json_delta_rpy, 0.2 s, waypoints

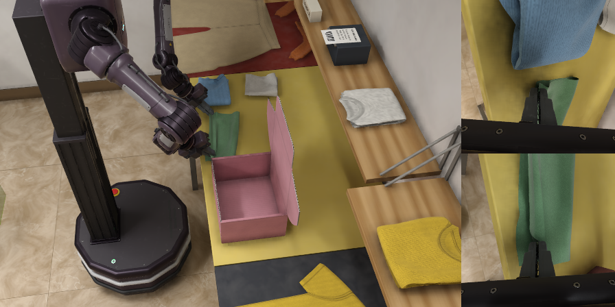R 371 -124 22, 61 20 -77, 79 -7 61, 2. L 392 88 21, 63 -15 -77, 77 -4 64, 2. Base. Camera 287 -1337 1397, 8 66 -75, 99 -14 -1

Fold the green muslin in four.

{"right": {"position": {"x": -0.1, "y": -0.3, "z": 4.3}, "rotation": {"roll": -0.3, "pitch": 0.4, "yaw": -0.4}, "grip": 0.22}, "left": {"position": {"x": 1.6, "y": 1.7, "z": 3.9}, "rotation": {"roll": 0.0, "pitch": 0.5, "yaw": 0.0}, "grip": 0.22}, "base": {"forward": -0.1, "left": 0.0, "turn_left": 0.0}}
